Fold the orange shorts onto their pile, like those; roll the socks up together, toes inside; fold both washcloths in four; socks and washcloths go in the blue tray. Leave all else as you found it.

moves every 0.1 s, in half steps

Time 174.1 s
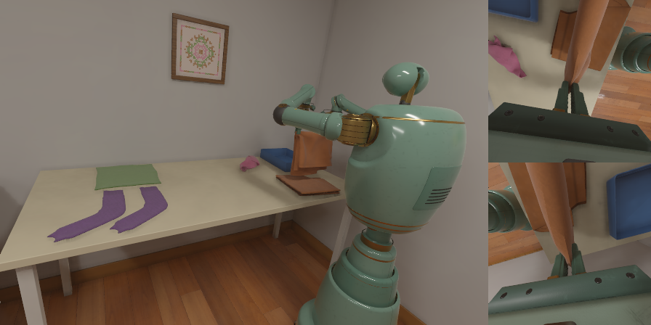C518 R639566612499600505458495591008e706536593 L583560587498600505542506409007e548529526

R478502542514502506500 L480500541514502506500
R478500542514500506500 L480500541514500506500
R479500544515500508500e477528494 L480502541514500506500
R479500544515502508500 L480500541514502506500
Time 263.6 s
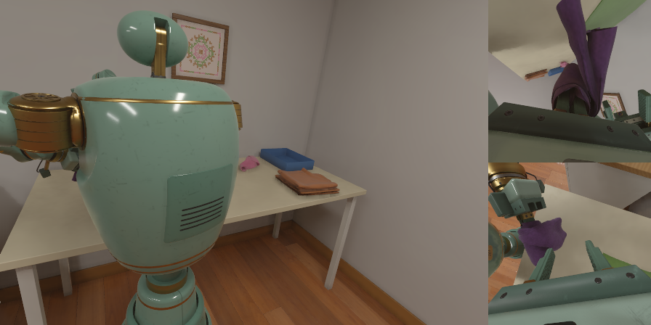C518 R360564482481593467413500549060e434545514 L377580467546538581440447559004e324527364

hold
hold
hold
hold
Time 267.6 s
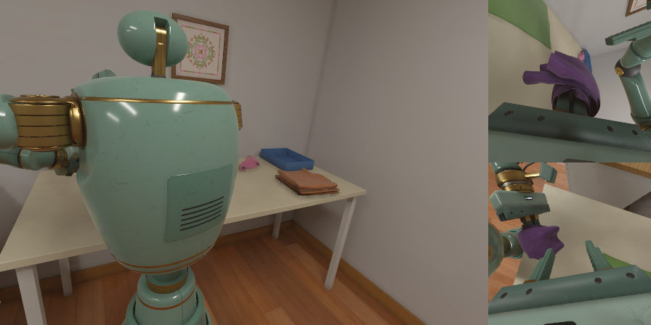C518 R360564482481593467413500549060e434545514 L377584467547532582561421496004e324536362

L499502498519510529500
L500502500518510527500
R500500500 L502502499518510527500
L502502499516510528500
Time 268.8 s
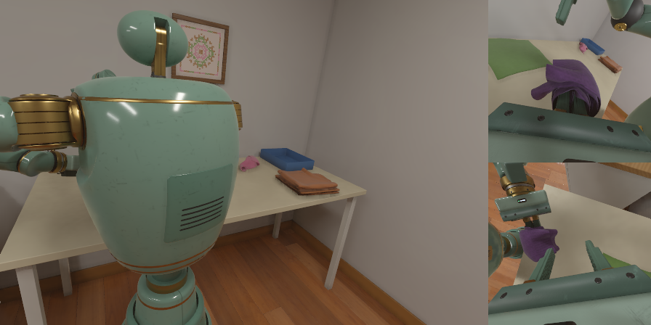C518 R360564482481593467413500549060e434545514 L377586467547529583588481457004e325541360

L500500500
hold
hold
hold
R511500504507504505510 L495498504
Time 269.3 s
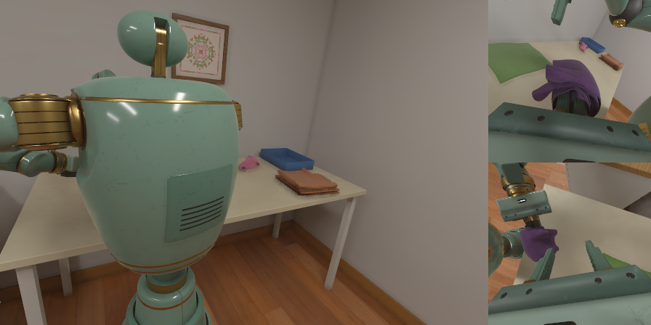C518 R360564482481593467413500549060e434545514 L377586467547529583588483456004e325541360

R521502506515506513520 L491500509
R525502506517508516500 L490500512
R525504506516508514510 L488500512
R525504506516506514500 L487500511
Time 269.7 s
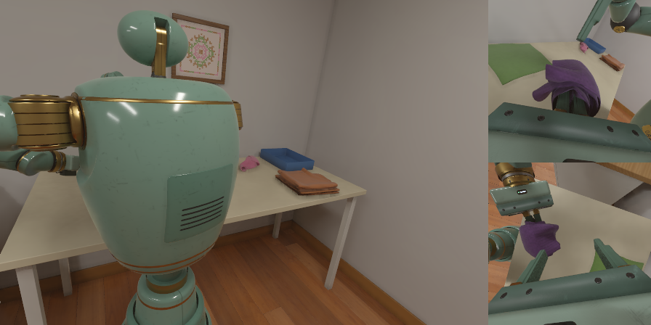C518 R364565484470593480417484553090e440549518 L375586470547529583588483456004e324538363

R524504504516506514505 L487500511
R524512495516508519500e526532507 L489500510
R525518483516510523505e525544501 L491500509
R526520476514510524500 L492500506
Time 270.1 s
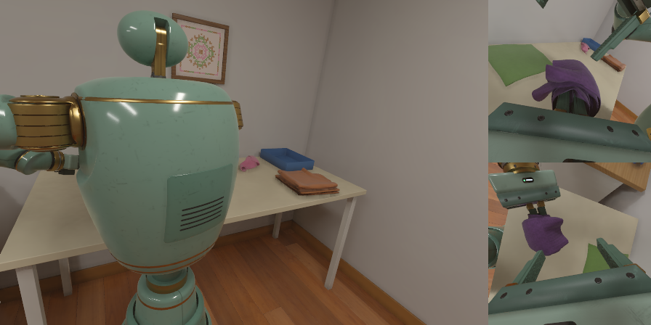C518 R370567483455589494424466555100e446555520 L372586472547529583588483456004e324536366

R525522474514508524505 L490500507
R524520477514508524500 L491500509
R526520476514508524505 L491500509
R526520476515508526500 L491500509
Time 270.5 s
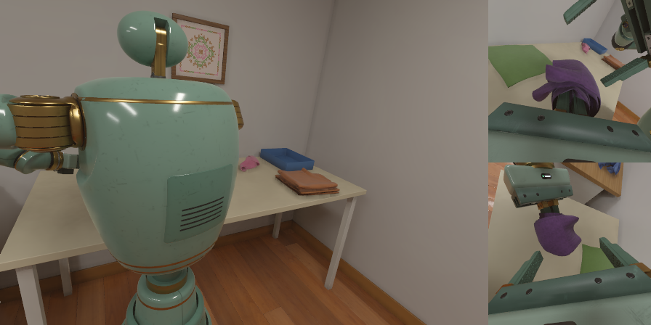C518 R375572477439579506436446555110e452565519 L370586474547529583588483456004e323535368

R523520478514508524500 L493498508
R503526487507506514500 L495498504
R481534498
R469536504
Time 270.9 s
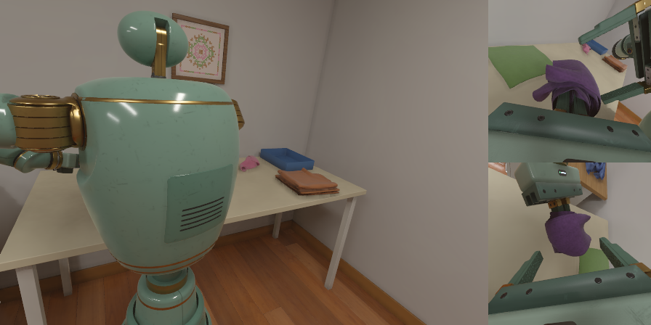C518 R377577474431571514445436554110e455573516 L369586475547529583588484456004e323534369

R467536505
R470534503
R470534503
R469536504
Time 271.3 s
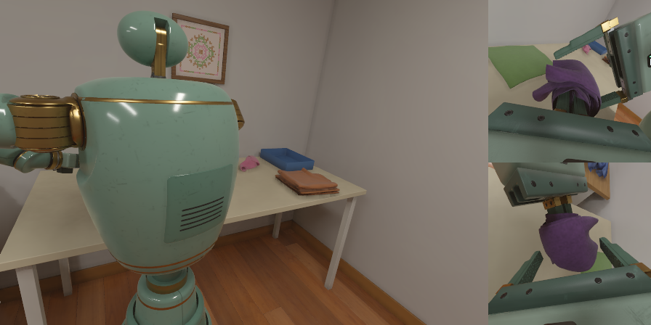C518 R369586476431571514445436554110e455576513 L369586475547529583588484456004e323534369

R471534505
R484520503
R496504500
hold
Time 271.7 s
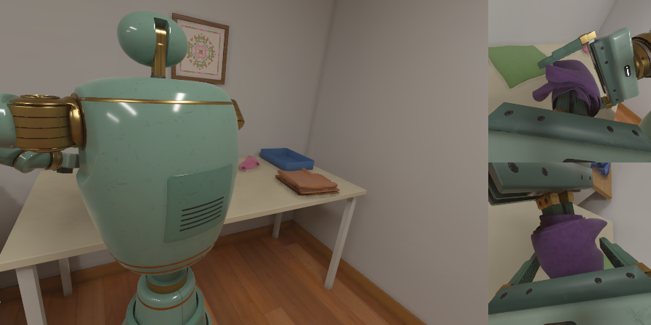C518 R365591476431571514445436554110e455577512 L368586475547529583588483456004e323534369

hold
hold
R500500500500500500491
hold
hold
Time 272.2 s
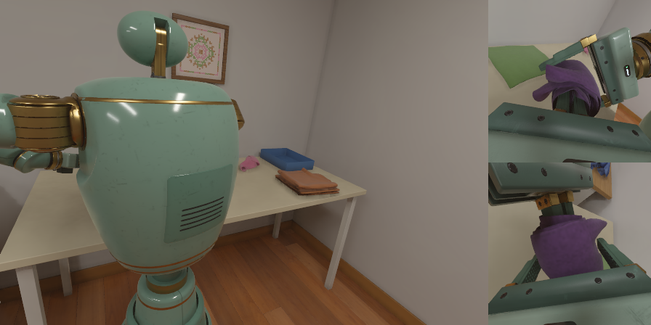C518 R364591476431571514445436554101e455577512 L368586475547529583588483456004e323534369

R502498499500500500491
hold
R500500500
R500500500500500500491
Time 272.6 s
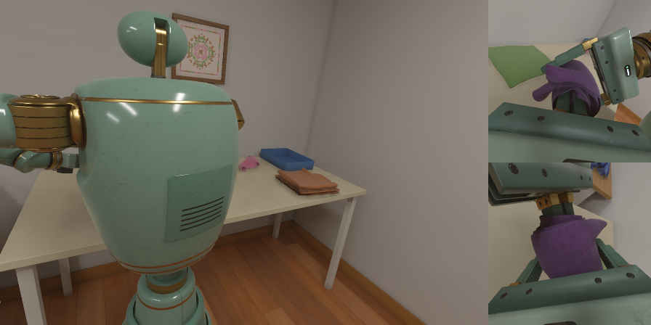C518 R364590476431571514445436554092e455577512 L368586475547529583588484456004e323534369

hold
R499500498500500500491
hold
hold
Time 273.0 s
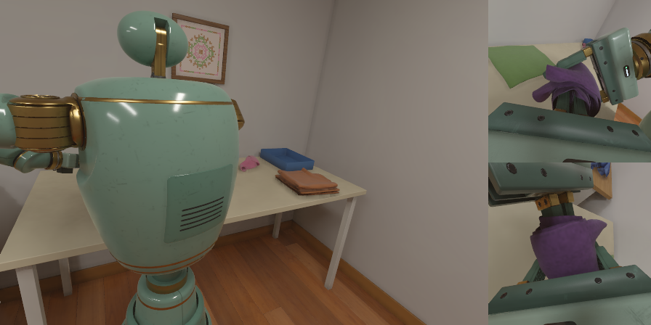C518 R364591476431571514445436554074e455577512 L368586475547529583588484456004e323534369

R502498499500500500490
hold
R500500500
R500500500500500500490
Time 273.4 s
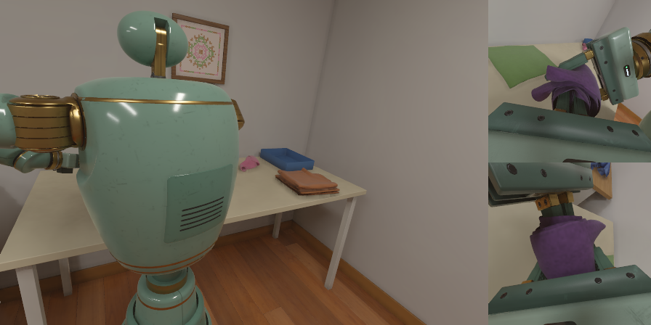C518 R364591476431571514445436554064e455577512 L368586475547529583588484456004e323534369

R502500499500500500490
R502500499
hold
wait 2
R502500499500500500503
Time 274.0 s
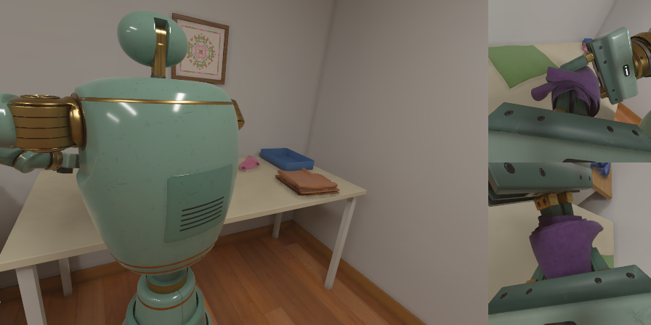C518 R364591477431571514445436554054e455577512 L369586475547529583588484456004e323534369

L500498500500500500510
R502500499500500500497 L500500500500500500503
hold
hold
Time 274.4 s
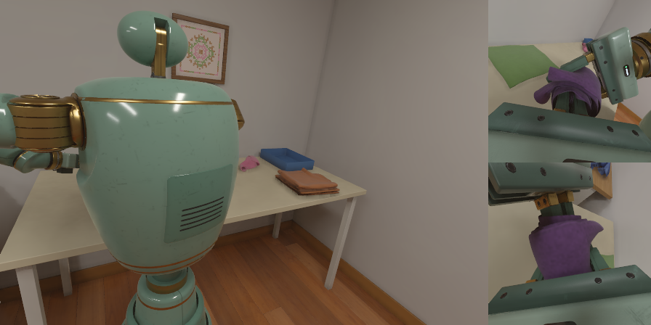C518 R364591477431571514445436554055e455577512 L368586475547529583588483456005e323534369

L502498499500500500504
hold
L499498498
L498496496
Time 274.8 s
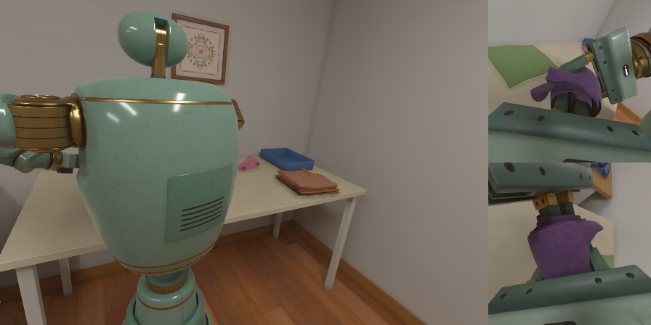C518 R364591477431571514445436554055e455577512 L369586475547529583588483456008e323534369

L496496493
L496496491
L496496491
L496496491
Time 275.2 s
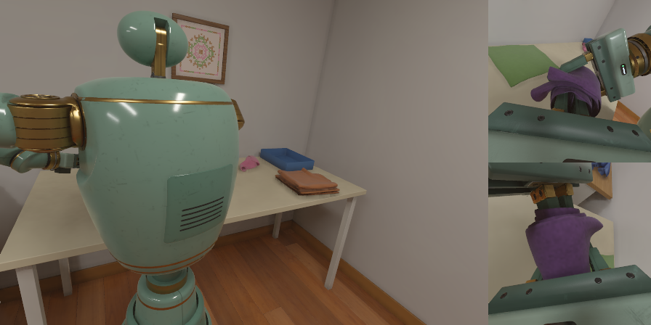C518 R364591476431571514445436554054e455577512 L368586473547529583588483456008e323532368

R500498500 L496496491
L496496491
L496496491
hold
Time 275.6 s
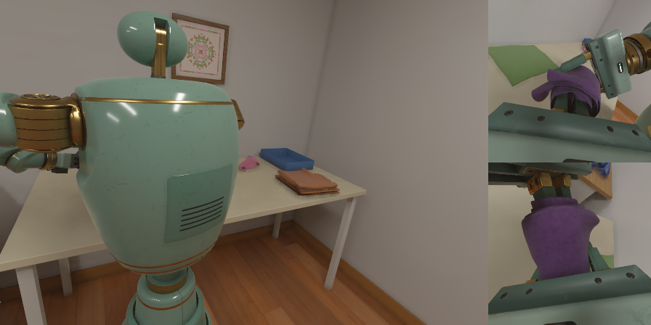C518 R364591476431571514445436554054e455577512 L367585472547529583588483456008e323531366

hold
hold
L504500503
L505500506
L505502506
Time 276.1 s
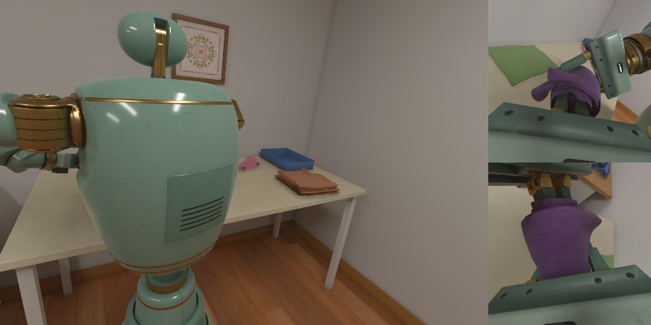C518 R364591476431571514445436554054e455577512 L367585472547529583588483456008e323531367

L504502507
L504502507
L505502506
L504500505
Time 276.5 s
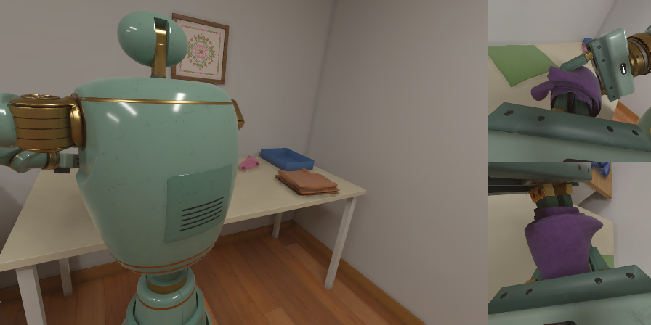C518 R364591477431571514445436554054e455577512 L368586473547529583588483456008e323533368

hold
hold
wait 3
R501500497500500500495
hold
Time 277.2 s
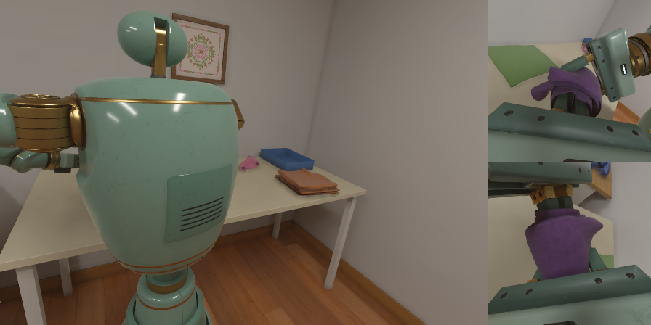C518 R364591477431571514445436554051e455577512 L368586474547529583588483456008e323533368

hold
hold
R501500497500498500495
hold
R501502497500500500495
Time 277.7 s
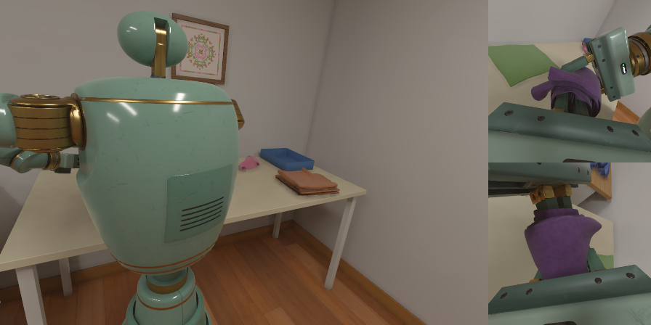C518 R364591477431571514445436554047e455577512 L368586473547529583588483456007e323533368

hold
hold
R501500497500498500495
hold
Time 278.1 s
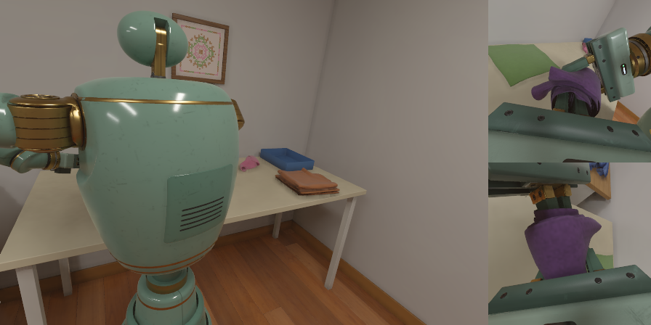C518 R364591477430570514446435554044e455577512 L368586473547530583588483456007e323533368

R501502497499498498505
R501502497
hold
R501502497501500497500
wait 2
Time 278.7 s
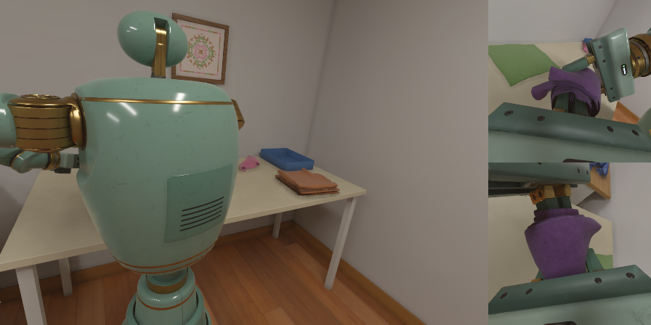C518 R364591477430570515446435554043e455577512 L368586473547530583588482457006e323533368

R501502497499498498505
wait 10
L500496500
L499496498
hold
L499496498
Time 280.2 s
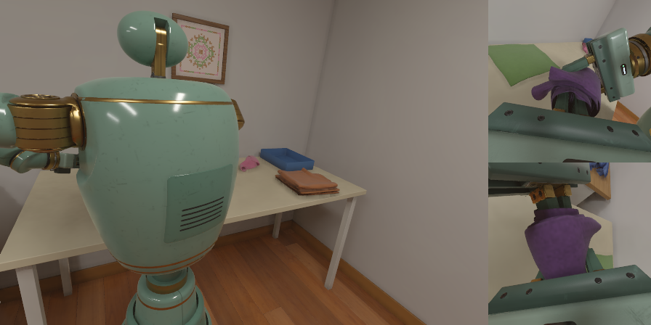C518 R364591477430570514446435553043e455577512 L368586473547530583588482456006e323533368

L498496496
hold
L498496496
L498494496
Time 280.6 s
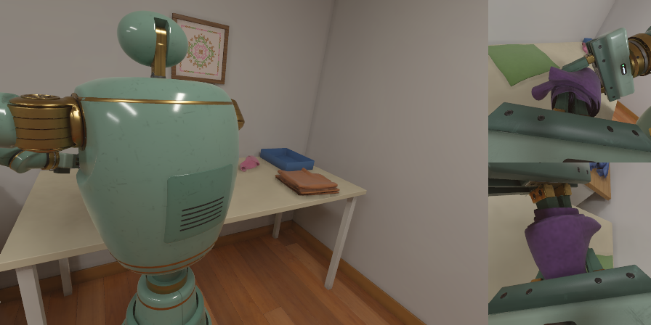C518 R364590476430570514446435553043e455577512 L367586473547530583588483456006e323532368

L498494496
L497496495
L497496495
R502504504499500498505 L497496495
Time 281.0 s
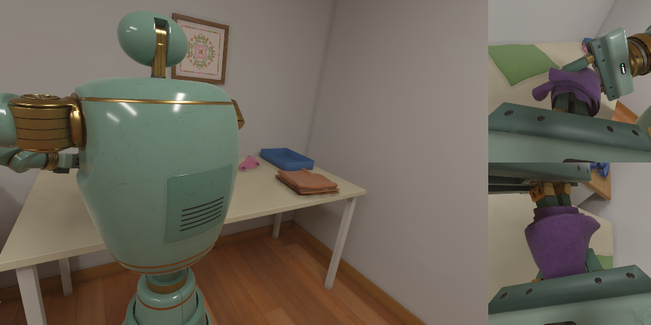C518 R364590476430570514446435553043e455577512 L367586472547530583588483456006e323532367

R502504504 L497494495
R502504504501500497505
R501504502501500497505 L498496496
R501502497500500500505
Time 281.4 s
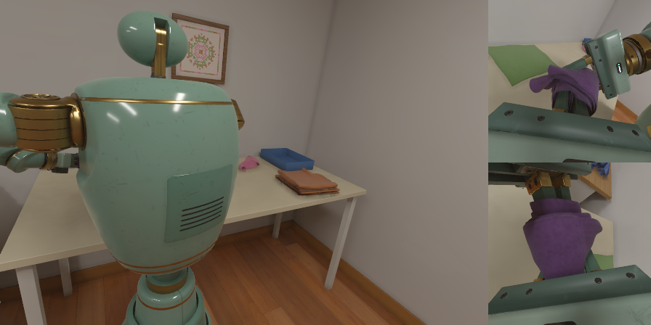C518 R364591477431571514445436554036e455577512 L367585472547529583588483456007e323531366

R501502497500500500505
R501500497500500500505
R499500498500498500505
R499500498500498500505
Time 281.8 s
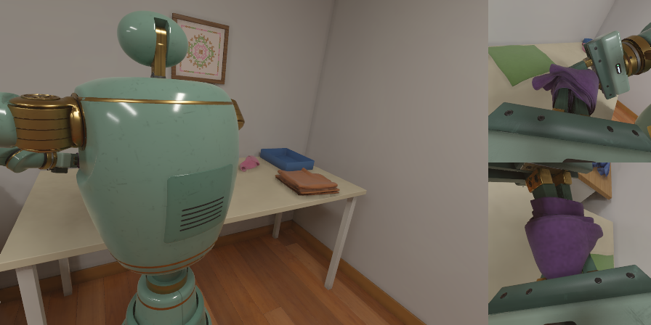C518 R364591477431571514445436553029e455577512 L366585472547529583588483456007e323531366

R501498497500500500505
R501498497500500500505
R498498496500500500505
R498498496500500500505
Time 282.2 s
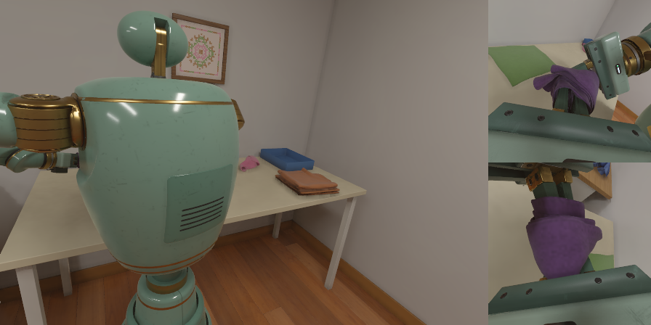C518 R364591477431571514445436554024e455577512 L366585472547529583588484456007e323531366

R499498498500500500505
R499498498500500500505
R498496496500500500505
R498496496500498500505
R498496496500498500505
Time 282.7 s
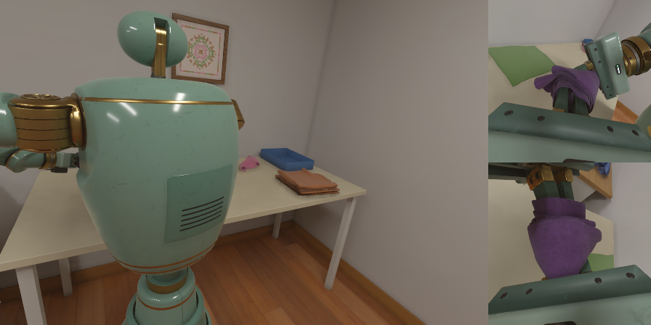C518 R364591477431571514445436553020e455577512 L366585471547529584588484456008e323531366

R498496496500500500505
R498496496500500500505 L504502503500500500503
hold
R498498496498500501505 L504504500500502500503
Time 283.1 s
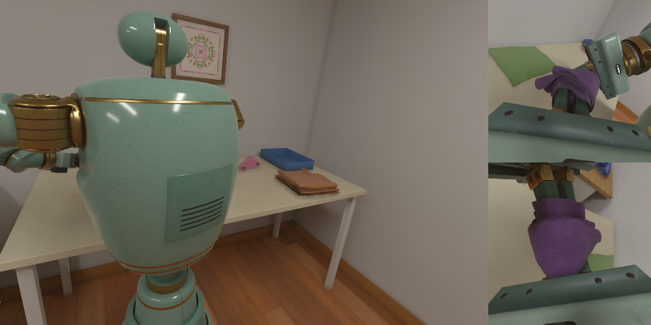C518 R364591477431571514444436553019e455577512 L366585472547529584588484456010e323531366

hold
R499496498501500502505
L504500498
R498496496500500500505 L502500495
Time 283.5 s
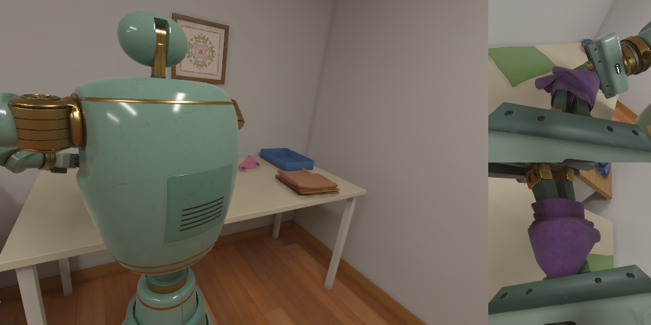C518 R364591477431571514445436553017e455577512 L366585471547528583588484456012e323531366

R498498496500500500505 L499500494
R499498498500500500505 L496498493
R500498500500500500505 L496498493
L497498490
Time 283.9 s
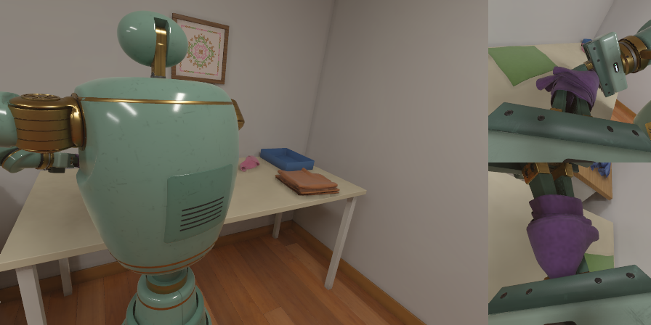C518 R364591476431571514445436553015e455577512 L365584470547529583588484455012e324530365

R500500500500502500505 L497498490
L496496491
R501498502500500500505 L496496491
R501498502 L496498491
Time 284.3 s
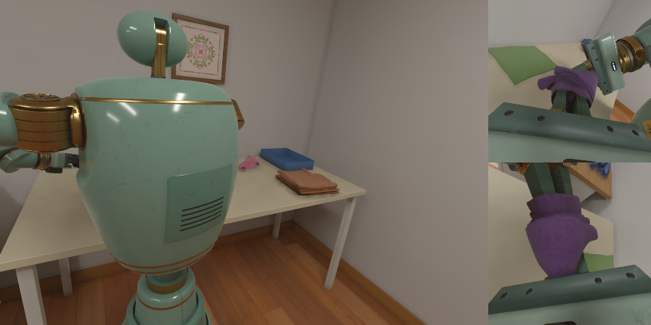C518 R364591476431571514445436554014e455577512 L365584468547529583588484456012e324528363

R502500499500500500505 L496498491
R502500499 L497496490
hold
hold
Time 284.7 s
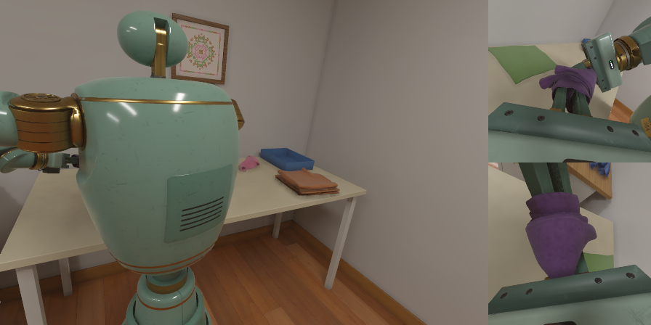C518 R364591476431571514445436553014e455577512 L364583466547529583588484456013e324527362

hold
L496496491
L492494484
L491494482
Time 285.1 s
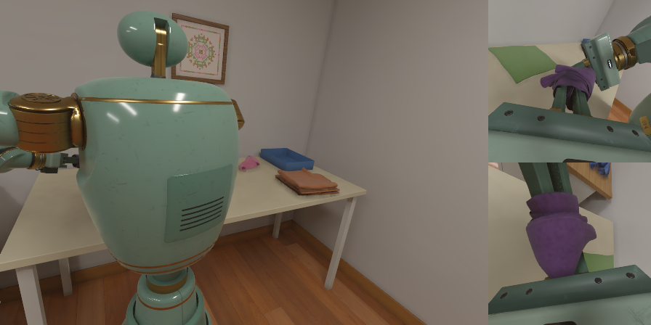C518 R364591477431571514445436553014e455577512 L363583465547529583588484456013e324526360

L492494484
L492494484
L492492484
L492494484
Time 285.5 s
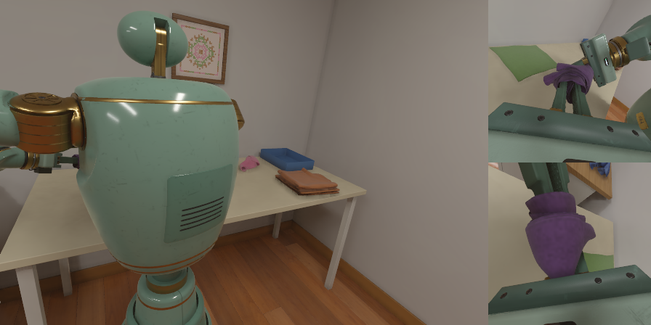C518 R364591477431571514445436553014e455577512 L361581461547529583588484456013e325524356

L491494482
L492494484
L492494484
L492494484
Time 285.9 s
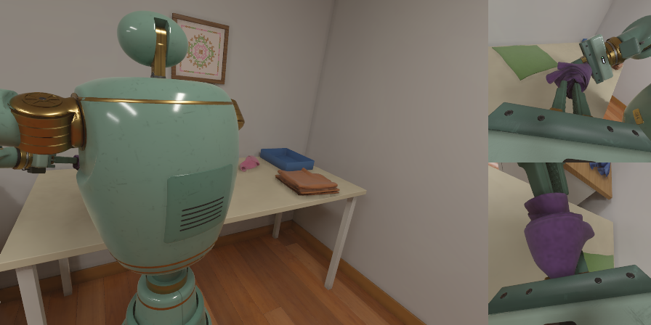C518 R364591476431571514445436553014e455577512 L359580457547529583588484456013e326522353

L492492484
L492494484
L491494482498500501500
L489494483
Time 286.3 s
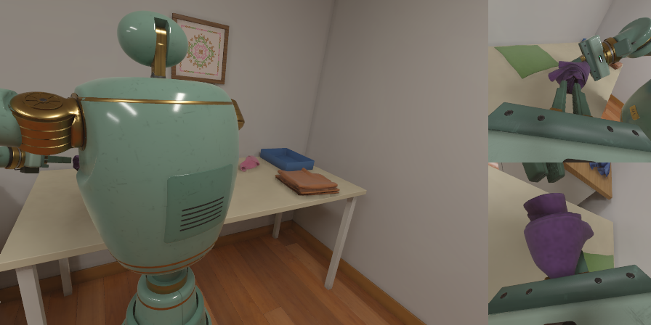C518 R364591477431571514445436553014e455577512 L357579454547529583588484456013e328521349

L492494484
L496496491
hold
hold
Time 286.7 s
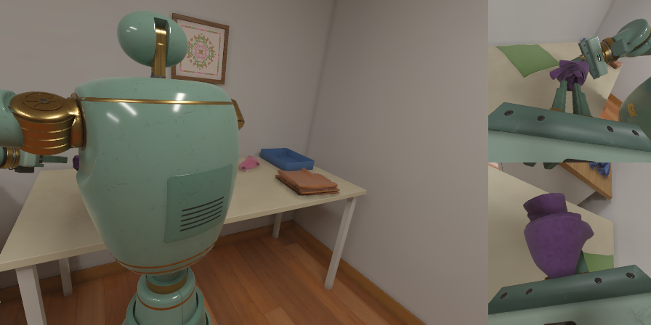C518 R364591476431571514445436553014e455577512 L355578452547529583588484456013e329522345

hold
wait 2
B499499500
B498496501
B497492502
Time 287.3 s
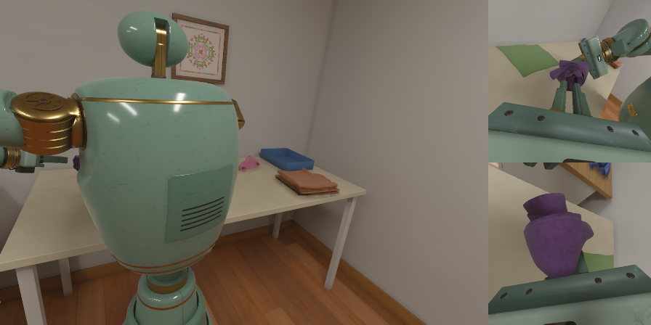C518 R365591476431571514445436553014e456577512 L356578452547529583588484456013e330522345

B496488502
B495485502
B493482503
B492479503
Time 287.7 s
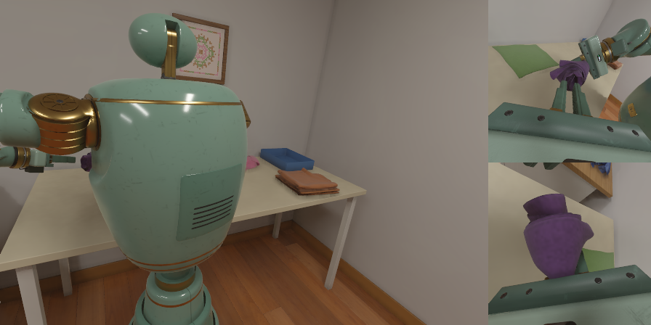C518 R370591479431571514445436553014e461577515 L362578454546529584589484457013e337522347

B491476503
B490472504
B489469505
B488467505
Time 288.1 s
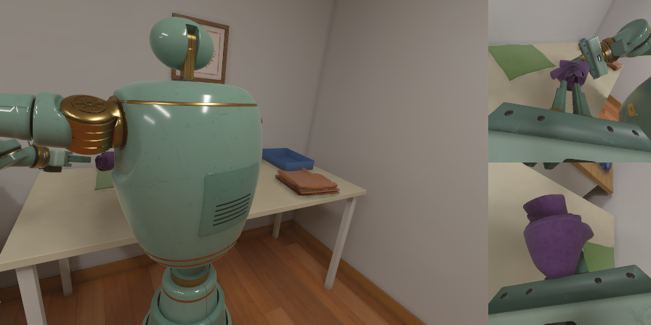C518 R381591483431571513444436552014e471577520 L373578458545529584589484458013e349522351

B487464506
B485461506
B484459506
B484456507
